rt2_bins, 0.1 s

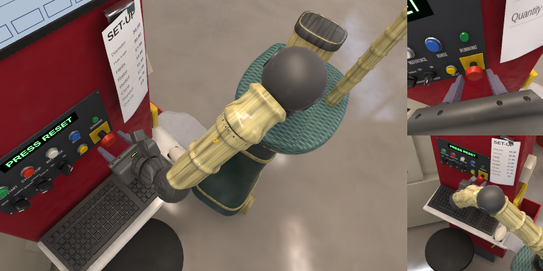R 497 -280 1245, -10 -90 -42, -99 11 0, 52. Camera 668 12 1900, -44 -16 -88, -55 83 13

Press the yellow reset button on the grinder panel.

0 131 135 128 128 128 128 134
